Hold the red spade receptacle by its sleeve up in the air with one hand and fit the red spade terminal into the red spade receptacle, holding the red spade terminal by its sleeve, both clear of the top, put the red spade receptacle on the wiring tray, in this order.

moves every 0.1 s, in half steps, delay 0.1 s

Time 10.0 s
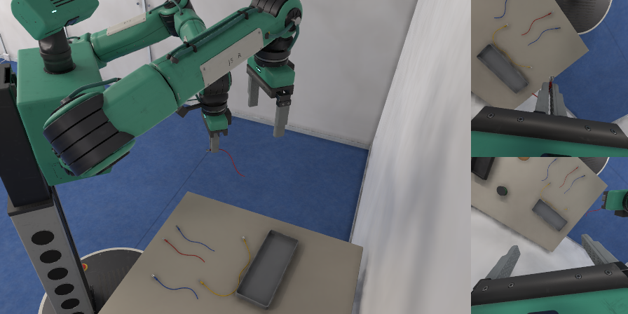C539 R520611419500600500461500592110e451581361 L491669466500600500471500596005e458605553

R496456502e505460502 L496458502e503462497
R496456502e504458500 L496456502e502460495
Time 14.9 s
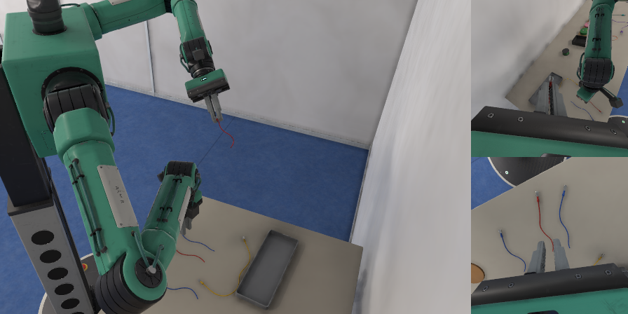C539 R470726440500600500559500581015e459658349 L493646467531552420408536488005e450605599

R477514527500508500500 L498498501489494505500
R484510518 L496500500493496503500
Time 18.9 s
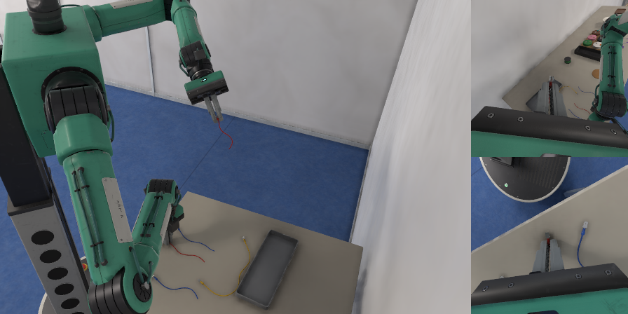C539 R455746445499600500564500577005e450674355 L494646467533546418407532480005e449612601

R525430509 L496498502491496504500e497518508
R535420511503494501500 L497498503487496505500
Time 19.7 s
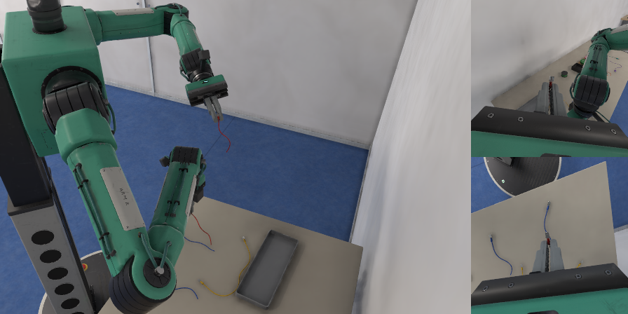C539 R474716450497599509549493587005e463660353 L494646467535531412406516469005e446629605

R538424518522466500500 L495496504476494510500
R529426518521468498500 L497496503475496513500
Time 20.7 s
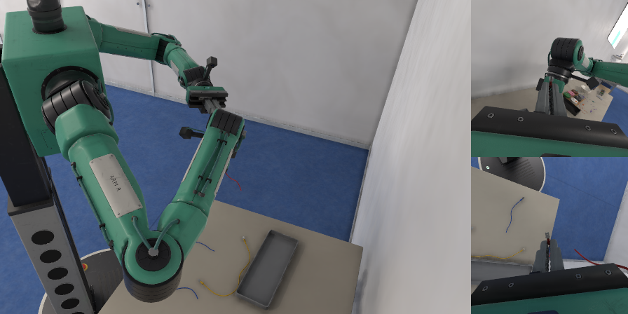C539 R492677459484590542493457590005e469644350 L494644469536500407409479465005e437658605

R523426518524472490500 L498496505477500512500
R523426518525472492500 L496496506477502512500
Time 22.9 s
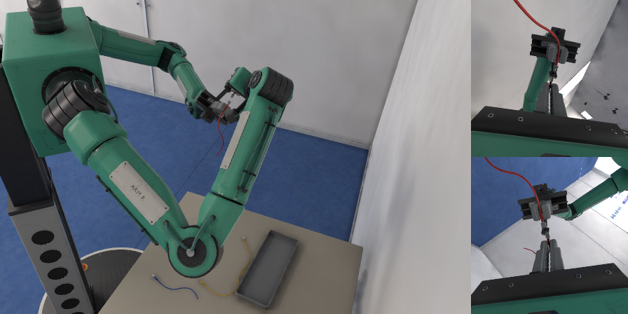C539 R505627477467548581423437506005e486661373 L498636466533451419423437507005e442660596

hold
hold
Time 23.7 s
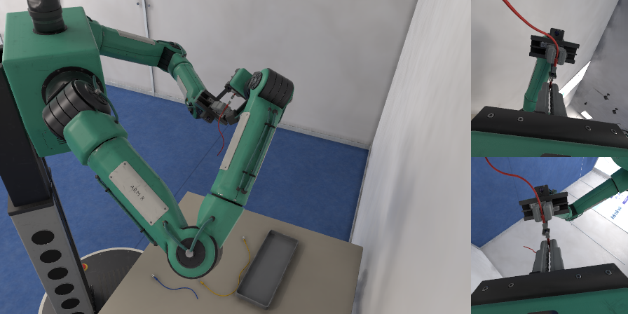C539 R506628476467548581423437506005e485661372 L498636466533451419423437506005e442660596

hold
hold
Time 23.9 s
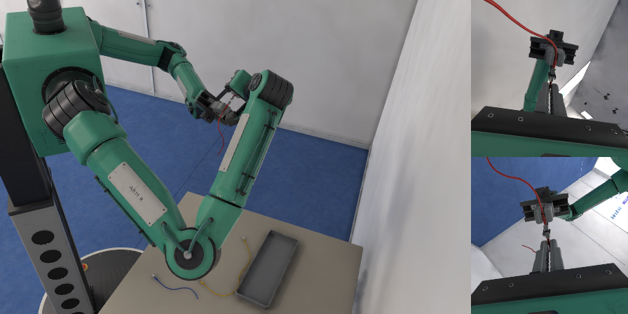C539 R505629475467548581423437506005e484662372 L498636466533451419423437506005e442660596

hold
hold
hold
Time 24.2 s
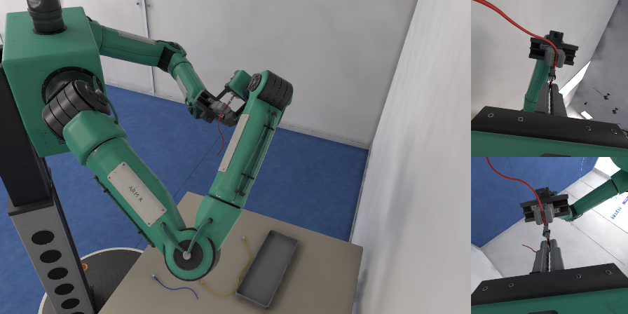C539 R505629475467548581423437506005e484662371 L498636466533451419423437506005e442660596

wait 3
R494500501
R493502499
R492504497
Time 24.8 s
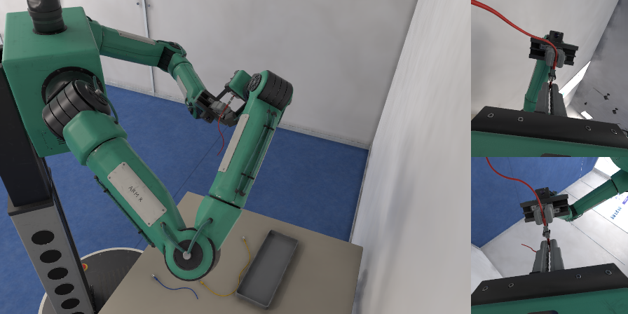C539 R505629475467548581423437506005e484662371 L498636466533451419423437506005e442660596

R492504497
R492504497
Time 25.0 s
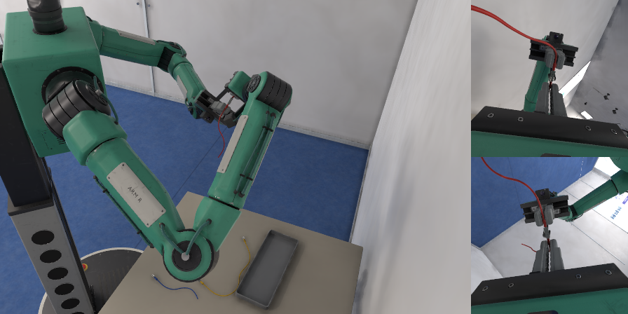C539 R505629475467548581423437506005e483662371 L498636466533452419423437506005e442660596

R492504497
hold
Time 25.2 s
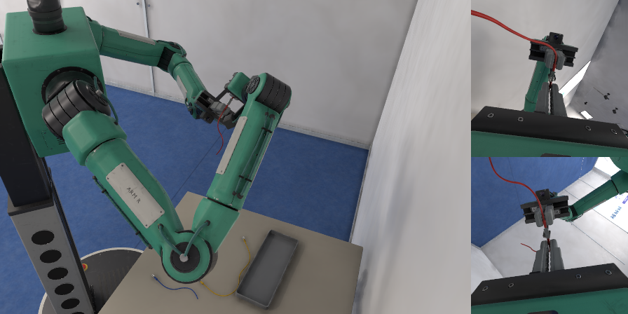C539 R504629474467548582423437506005e483662370 L498636466533452419423437506005e442660596

hold
hold
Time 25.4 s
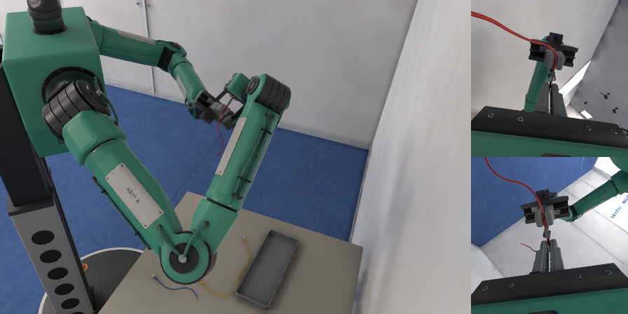C539 R504630474467548582423437506005e482662370 L498636466533452419423437506005e442660596

hold
hold
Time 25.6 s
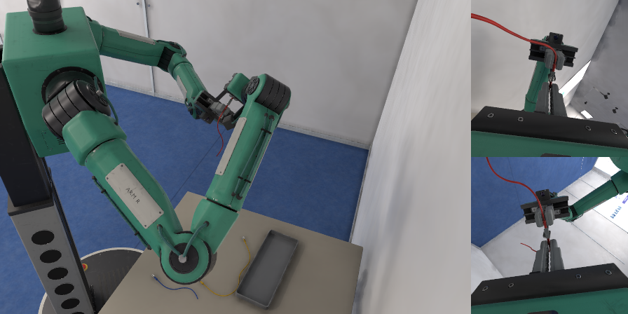C539 R504630474467548582423437506005e482662370 L498636466533452419423437506005e442660596

hold
hold
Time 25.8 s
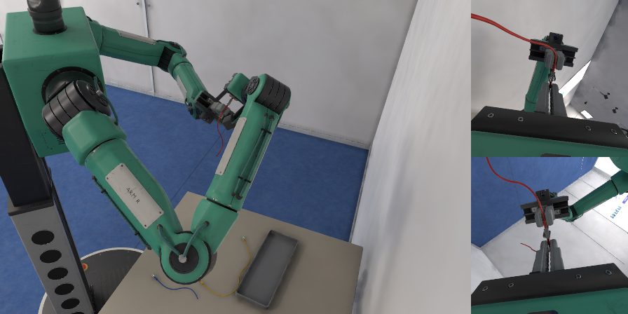C539 R504630474467548582423437506005e482662370 L498636466533452419423437506005e442660596

R490504498
R489506494
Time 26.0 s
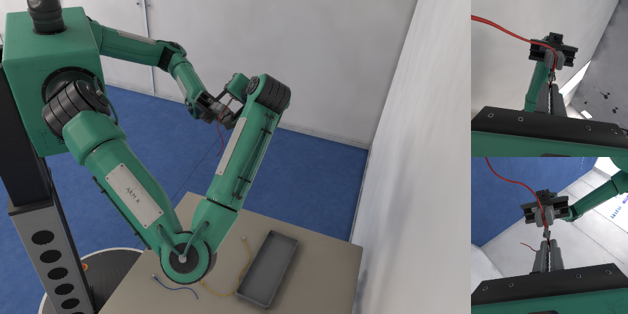C539 R504630474467548582423437506005e482662370 L498636466533452419423437506005e442660596

R485512489
R480516484
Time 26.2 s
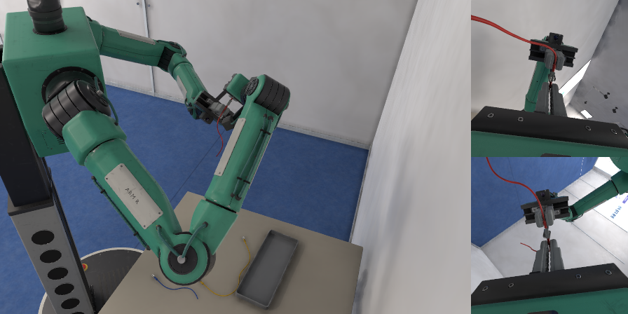C539 R504630474468547582423437506005e482662369 L498637466532452418423437507005e443660596

R478520483
R475522482
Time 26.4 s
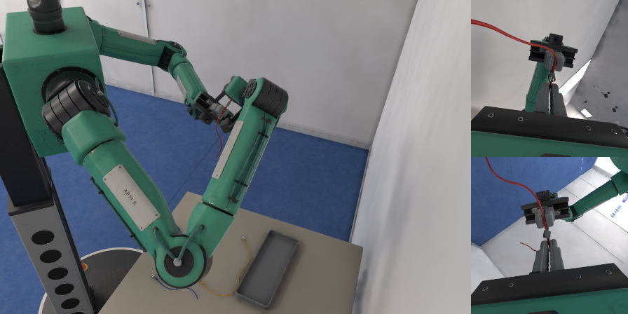C539 R503631473468546583423437506005e480663367 L497637465532453418423436507005e443660596

R472524481
R474524481
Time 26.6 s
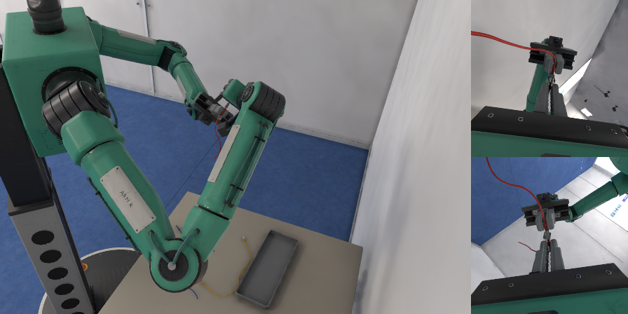C539 R502632471469546583423437506006e477664366 L497638465531454417423436507006e443659596

R476522484
R477520486
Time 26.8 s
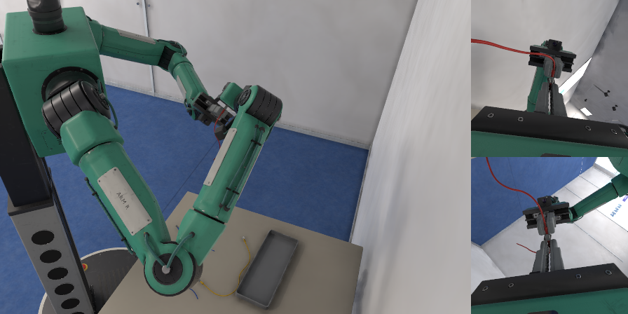C539 R501633470469546583423437506005e475664364 L496638464531454417423436507005e443659596

R479518487
hold
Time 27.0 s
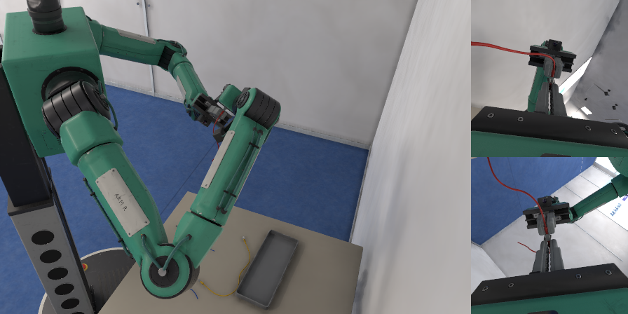C539 R500634470470545584423437506005e474665363 L496639464530455416423436507005e443659596

hold
hold
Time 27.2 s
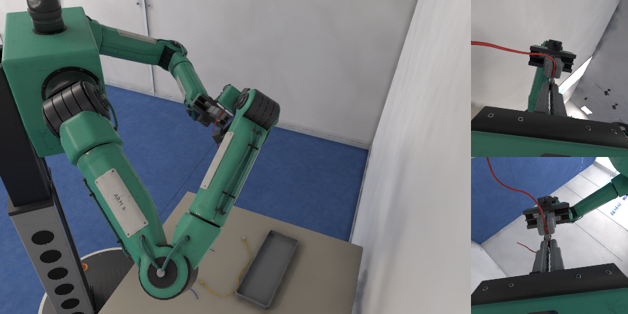C539 R500634469470545584423437506005e473665363 L496639464530455416423436507005e443659596

hold
R485512496
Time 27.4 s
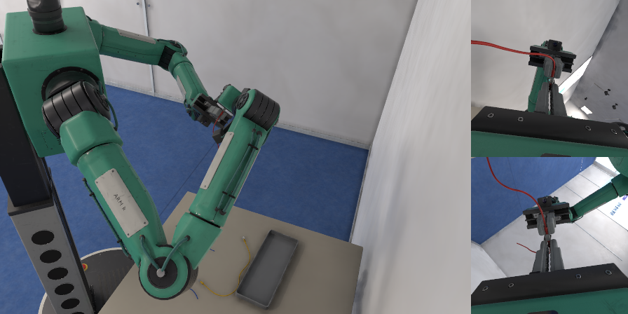C539 R500634469470545584423437506005e473665363 L496639464530455416423436507005e443659596

R490506502
R498498510
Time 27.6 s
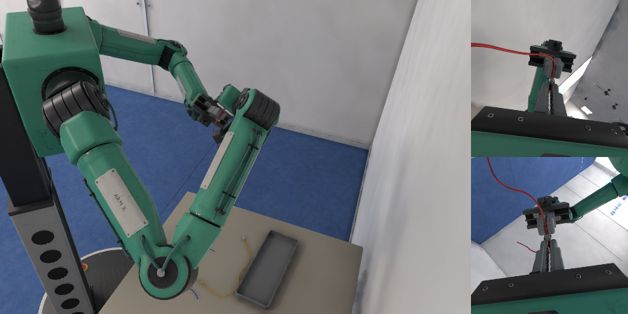C539 R500634470470545584423437506005e474665363 L496639464530455416423436507005e443659596

R504490516
R506488515
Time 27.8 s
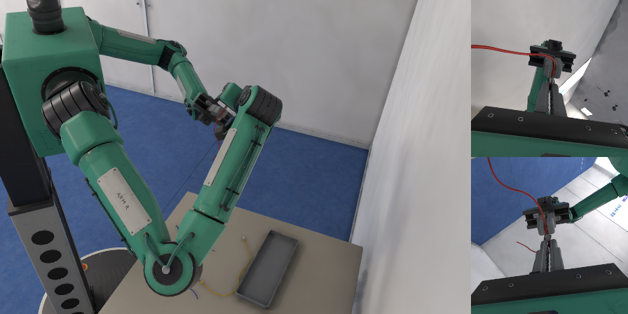C539 R501633471469546583423437506005e476664365 L497638465531453417423436507005e443659596

R505490513
R501492508
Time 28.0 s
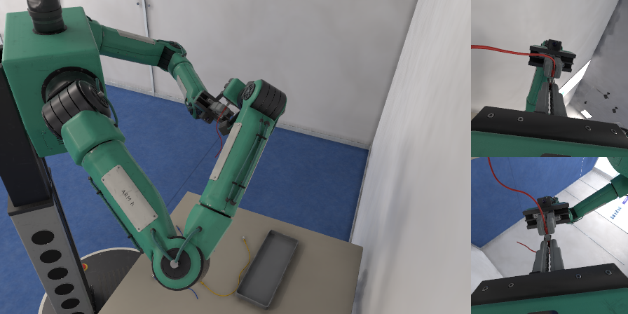C539 R502632472467548582423437506005e479662367 L498637466532452418423437507005e442660596

hold
hold
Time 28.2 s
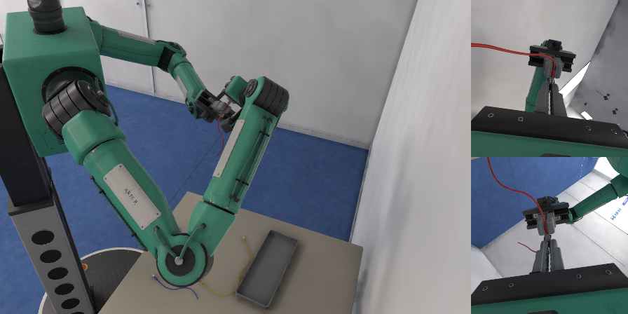C539 R503631473466549581423437506005e481662368 L499636467533451419423437506005e442660596

hold
L496498500
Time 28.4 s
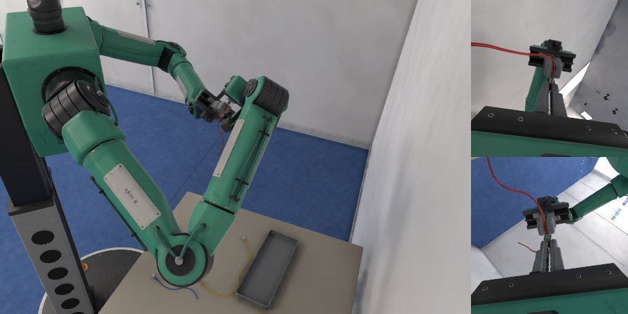C539 R503631473466549581423437506005e481662368 L499636467533451419423437506005e442660596

L498496501502500499518
hold
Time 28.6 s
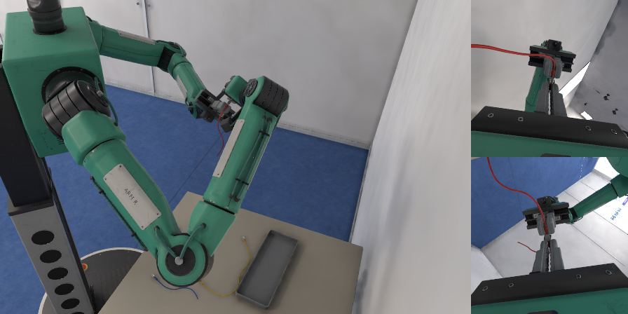C539 R503631473467548581423437506005e481662368 L499636467533451419423437506005e442660596

hold
hold
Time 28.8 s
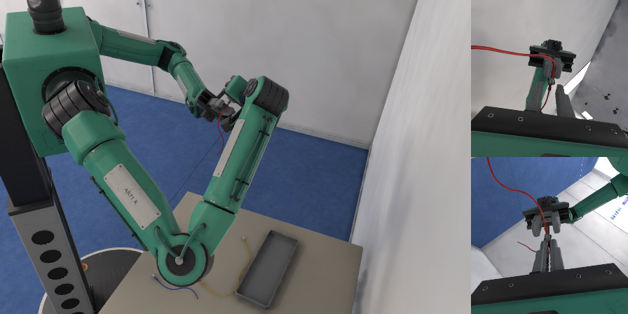C539 R503631473467548581423437506005e481662368 L499635467533452419423437506023e442660596

L494500502
L491504510
L489508520
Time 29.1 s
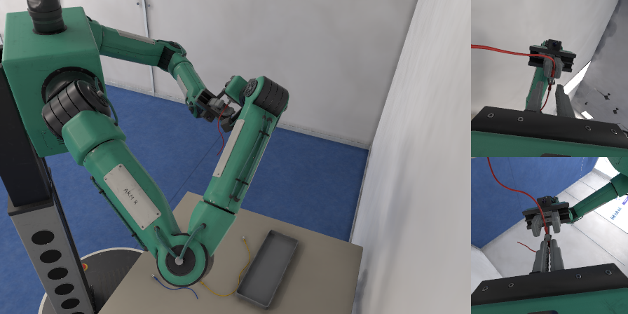C539 R503631473467548581423437506005e481662368 L499635467533452419423437506023e442660596

L483514538
R496500502 L480518556
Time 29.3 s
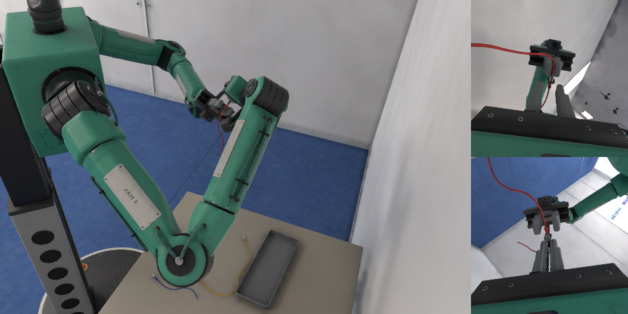C539 R503631473467548581423437506005e481662368 L498637468533452419423437506023e441660598

R498508494497502497500 L476520576
R502518484494502496500 L475518585
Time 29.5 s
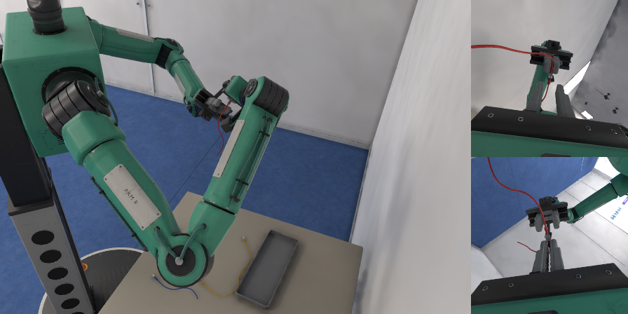C539 R503631473467548581423437506005e481662368 L496639474533452419423437506023e438659603

R508536468490502491500 L479510583
R513554453486502488500 L485502572
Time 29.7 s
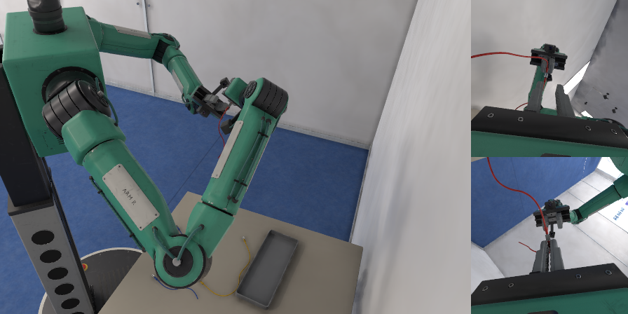C539 R504633472468550580422438508005e479662366 L494641483533452419423437506023e434656610

R517570438481504486500 L489498550
R520580430478506483500 L493498529
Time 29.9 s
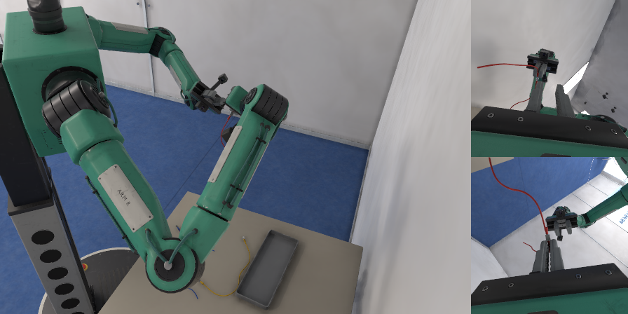C539 R505639467471555578420442511005e475661362 L493642491534452419423437506023e429653616

R522586425477506482500 L496498515
R523586427477506482500
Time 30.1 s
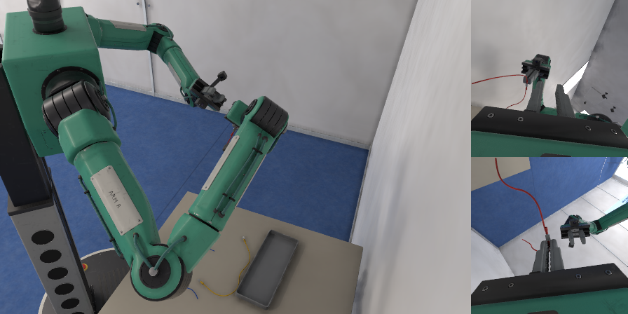C539 R508647459476562574417447517005e469659356 L492641494533452419423437506023e428651618

R523584427475506482500
R523584427475506482500
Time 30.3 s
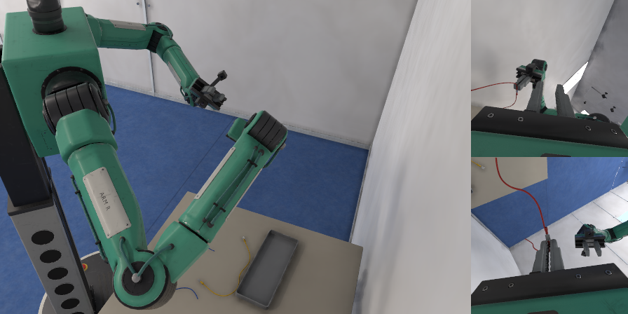C539 R510657451482569570414454523005e463658352 L492641495533452419423437506023e427651619

R524584424475506482500
R524584424476506480500
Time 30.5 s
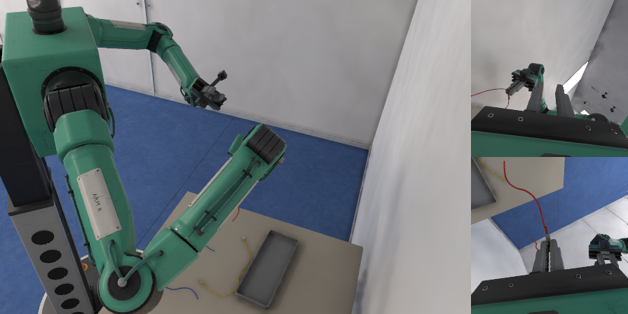C539 R513666443488576564412462528005e457658349 L492641495533452419423437506023e427651619

R524584424476506480500
R524584424477506482500
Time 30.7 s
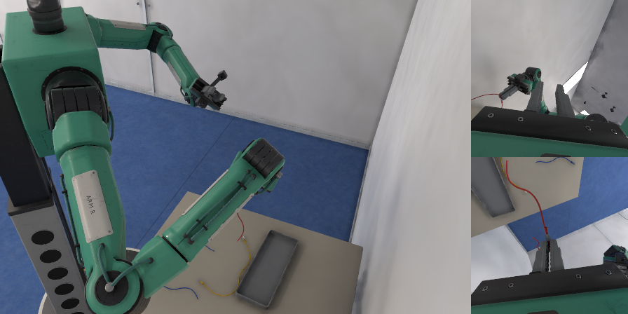C539 R516675435494582557410471533005e452660347 L492641495533452419423437506023e427651619

R525582426477506482500
R524580429477508482500
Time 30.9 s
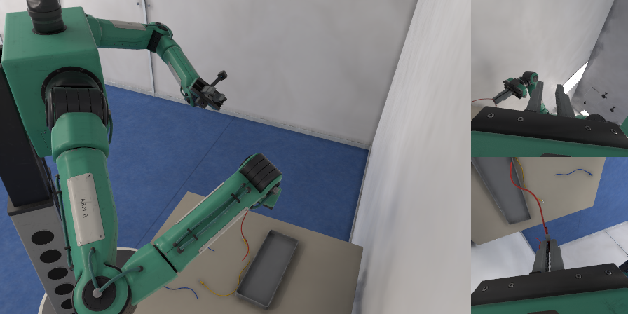C539 R518684427501586550409479537005e446662346 L492641495533452419423437506023e427651619

R522572434480506483500
R518560445483504486500
